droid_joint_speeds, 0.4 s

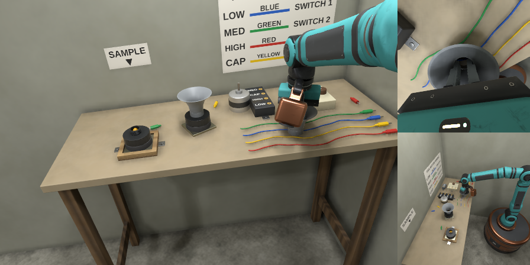R joints 12 4 107 0 69 -156, 666 -124 34, 0 0 -100, -59 -81 0, 16. Camera 9 295 514, 83 -14 -55, -24 -96 -11

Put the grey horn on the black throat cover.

[0.00, -0.01, -0.02, 0.00, 0.03, 0.00, 0.81]
